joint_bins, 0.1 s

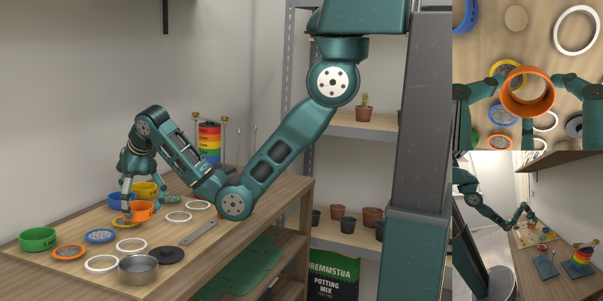R joints -15 29 108 -21 -101 -158, 538 80 69, 1 0 -100, -95 32 -1, 75, tips 0 -45 152, 40 23 152, -41 23 152. Torso joints 637. Base. Camera -184 979 509, 45 -86 -25, -88 -47 2

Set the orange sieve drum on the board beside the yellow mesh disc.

127 120 141 131 123 125 104 128 128 128 128 128 128 128 128 128 128 128 128 128
